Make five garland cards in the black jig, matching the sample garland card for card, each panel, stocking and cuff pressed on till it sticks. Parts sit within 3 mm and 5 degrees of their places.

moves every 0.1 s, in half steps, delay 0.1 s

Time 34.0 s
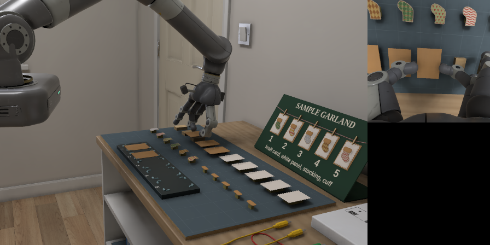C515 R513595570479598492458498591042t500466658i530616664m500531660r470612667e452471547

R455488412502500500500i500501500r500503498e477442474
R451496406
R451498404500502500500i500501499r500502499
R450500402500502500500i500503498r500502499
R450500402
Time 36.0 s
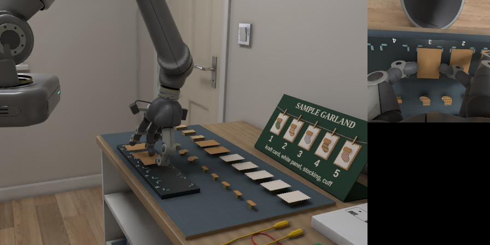C515 R482597509481598496459496591042t500466658i530617663m500531660r470617663e447444522

R500508500
hold
hold
hold
Rt500501500i500502498m500499500
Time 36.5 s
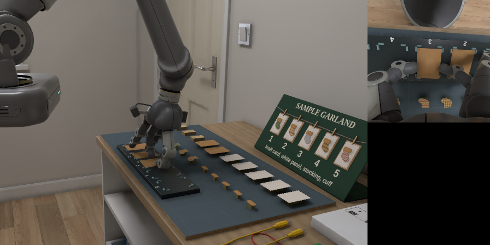C515 R482599510481598496458495591042t500466658i530617663m500531660r470618662e448445522

Rt500499500i500501500m500499500
Rt500498500m500502500
Rt500497500i500501499m500503500
Rt500497500i500500501
Ri500498502
Ri500500501
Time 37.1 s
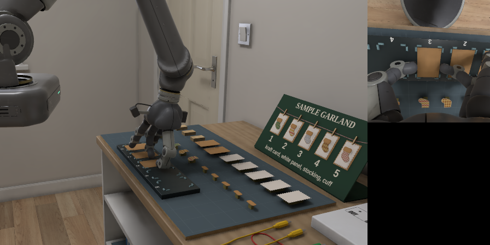C515 R482599510481598496458495591047t500464658i530618663m500534661r470618662e448445522

Ri500501499
hold
hold
R500488500i500504497
R502474504
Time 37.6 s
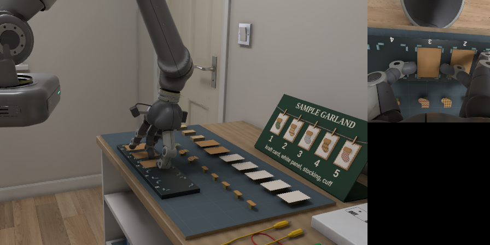C515 R482599510481598496458495591048t500463658i530614666m500534661r470618662e448444522

R518470522i500505496r500502499
R538474543498500500500i500506495r500505497
R554486561496502500500t500501500i500506495r500505496e499520536
R561496570i500505495r500504497e508534543
R563500574498502502500i500504496e516540541
